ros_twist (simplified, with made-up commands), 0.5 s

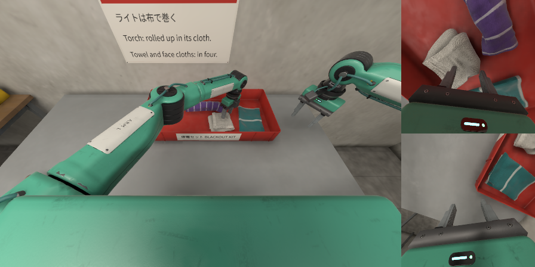R 485 -416 219, -1 0 -100, 82 57 0, 60. L 666 -154 55, -8 8 -99, 71 -70 -11, 56. Base. Head 0 55. Camera 128 -5 630, 57 0 -82, 0 -100 0

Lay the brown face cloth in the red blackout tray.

right_twist: {linear: {x: 0.000, y: 0.001, z: 0.000}, angular: {x: 0.00, y: 0.00, z: 0.00}}
right_gripper: {position: 0.060}
left_twist: {linear: {x: -0.039, y: 0.101, z: 0.177}, angular: {x: -0.10, y: -0.12, z: 0.21}}
left_gripper: {position: 0.056}
cmd_vel: {linear: {x: 0.000, y: 0.000}, angular: {z: 0.000}}
head: {pan: 0.00, tilt: 0.00}
